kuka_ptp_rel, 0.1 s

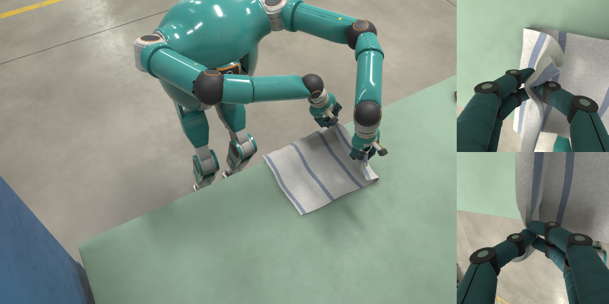R joints 129 20 -94 78 -64 47 -12, 458 232 926, 0 48 -88, 0 -88 -48, 0, tips 0 -6 145, 12 4 146, -12 5 147. L joints 115 53 -90 69 -87 92 -50, 619 248 905, -1 24 -97, 1 -97 -24, 0, tips 0 9 146, 12 -5 148, -12 -2 145. Torso joints 410. Base. Camera 1128 -461 1971, -55 25 -80, 46 89 -4

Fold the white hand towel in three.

R: PTP_REL {A1 -0.50, A2 1.12, A3 -0.53, A4 1.53, A5 -0.59, A6 -0.79, A7 0.17}
R: GRIP(0.3)
L: PTP_REL {A1 0.03, A2 -1.46, A3 -0.34, A4 -0.53, A5 -0.46, A6 0.31, A7 0.93}
